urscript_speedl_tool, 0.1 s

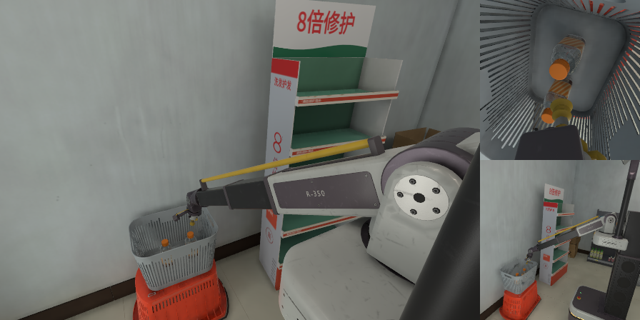R -226 819 984, -18 96 23, 76 28 -58, 40. Camera 1362, 1 43 90, 100 -1 0

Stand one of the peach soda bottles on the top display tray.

speedl(in_tool([-0.008, 0.004, 0.061, 0.00, 0.00, 0.00]), a=5)
rq_move(0)
